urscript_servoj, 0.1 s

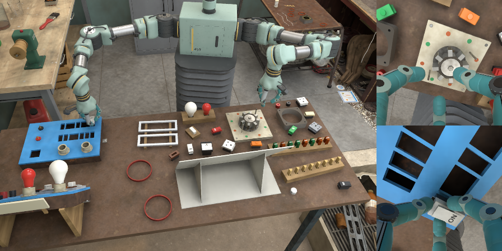R joints 96 66 -104 79 -116 99 -34, 491 -511 878, -1 0 -100, -96 -27 1, 22, tips 0 -17 146, 17 10 146, -17 10 146. L joints 107 61 -92 124 -117 118 -4, 390 291 1002, 0 0 -100, 89 -45 0, 42, tips 0 29 147, 25 -14 146, -25 -14 147. Torso joints 321. Base. Camera 1418 45 1903, -68 -7 -73, -11 99 1
servoj([1.6691, 1.1544, -1.8187, 1.3726, -2.0236, 1.7200, -0.5885]) # right
rq_move(216) # right
set_thumb([0.000, -0.017, 0.146]) # right
set_index([0.017, 0.010, 0.146]) # right
set_middle([-0.017, 0.010, 0.146]) # right
servoj([1.8609, 1.0726, -1.6003, 2.1589, -2.0347, 2.0672, -0.0650]) # left
rq_move(180) # left
set_thumb([0.000, 0.029, 0.147]) # left
set_index([0.025, -0.014, 0.146]) # left
set_middle([-0.025, -0.014, 0.147]) # left
set_torso([0.321])
set_base([0.000, 0.000, 0.0000])

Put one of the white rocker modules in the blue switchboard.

servoj([1.6671, 1.1550, -1.8189, 1.3725, -2.0237, 1.7180, -0.5881]) # right
rq_move(243) # right
set_thumb([0.000, -0.012, 0.144]) # right
set_index([0.001, 0.005, 0.139]) # right
set_middle([0.000, 0.006, 0.138]) # right
rq_move(179) # left
set_index([0.026, -0.014, 0.147]) # left
set_middle([-0.026, -0.014, 0.147]) # left
set_base([0.000, 0.000, -0.0005])
